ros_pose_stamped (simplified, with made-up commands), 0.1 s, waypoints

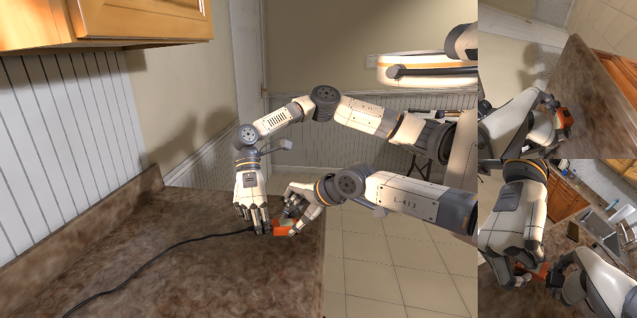R 501 -282 76, -7 4 -100, 50 87 0, 23, tips 7 25 124, 25 61 126, 7 65 126, -10 43 56, -22 42 51. L 442 -254 75, 55 -29 -78, 46 89 0, 32, tips 21 -21 125, 24 -68 126, 7 -67 125, -10 -43 56, -22 -42 51. Camera 773 196 478, -39 -84 -37, -89 45 -8
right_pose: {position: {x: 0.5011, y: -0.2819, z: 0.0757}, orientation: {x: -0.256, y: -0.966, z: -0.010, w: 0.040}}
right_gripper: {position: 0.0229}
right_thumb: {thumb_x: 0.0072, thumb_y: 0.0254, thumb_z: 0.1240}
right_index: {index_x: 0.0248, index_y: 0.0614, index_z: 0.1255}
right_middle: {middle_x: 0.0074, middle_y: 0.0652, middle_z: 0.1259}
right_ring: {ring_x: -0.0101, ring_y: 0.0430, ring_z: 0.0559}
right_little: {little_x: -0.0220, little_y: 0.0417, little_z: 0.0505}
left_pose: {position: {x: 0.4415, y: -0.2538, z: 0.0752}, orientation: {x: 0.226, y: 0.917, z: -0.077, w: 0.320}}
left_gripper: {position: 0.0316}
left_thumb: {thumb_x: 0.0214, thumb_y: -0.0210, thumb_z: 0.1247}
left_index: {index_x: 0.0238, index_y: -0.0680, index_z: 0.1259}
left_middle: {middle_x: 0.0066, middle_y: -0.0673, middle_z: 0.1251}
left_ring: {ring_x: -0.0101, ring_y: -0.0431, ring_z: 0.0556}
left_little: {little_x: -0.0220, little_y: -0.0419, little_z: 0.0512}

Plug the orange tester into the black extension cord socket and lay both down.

right_pose: {position: {x: 0.5013, y: -0.2814, z: 0.0760}, orientation: {x: -0.263, y: -0.964, z: -0.013, w: 0.039}}
right_gripper: {position: 0.0082}
right_thumb: {thumb_x: 0.0146, thumb_y: 0.0577, thumb_z: 0.1133}
right_index: {index_x: 0.0217, index_y: 0.0461, index_z: 0.1199}
right_middle: {middle_x: 0.0057, middle_y: 0.0492, middle_z: 0.1189}
right_ring: {ring_x: -0.0102, ring_y: 0.0432, ring_z: 0.0558}
right_little: {little_x: -0.0213, little_y: 0.0417, little_z: 0.0514}
left_pose: {position: {x: 0.4411, y: -0.2541, z: 0.0755}, orientation: {x: 0.226, y: 0.917, z: -0.077, w: 0.320}}
left_gripper: {position: 0.0167}
left_thumb: {thumb_x: 0.0219, thumb_y: -0.0541, thumb_z: 0.1138}
left_index: {index_x: 0.0211, index_y: -0.0494, index_z: 0.1199}
left_middle: {middle_x: 0.0058, middle_y: -0.0518, middle_z: 0.1190}
left_ring: {ring_x: -0.0102, ring_y: -0.0433, ring_z: 0.0554}
left_little: {little_x: -0.0213, little_y: -0.0411, little_z: 0.0509}
